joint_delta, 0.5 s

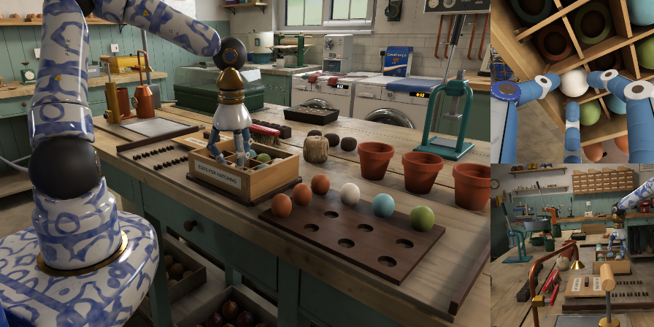R joints -45 30 -86 120 36 62 15, 387 -149 79, 2 0 -100, 28 -96 0, 37, tips 0 -24 147, 24 14 147, -24 14 147. Torso joints 484. Base. Camera -300 -538 386, 83 43 -36, 46 -89 -2

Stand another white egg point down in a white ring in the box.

R486497481491491516506500t500498500i498500500m500499499 B500500500
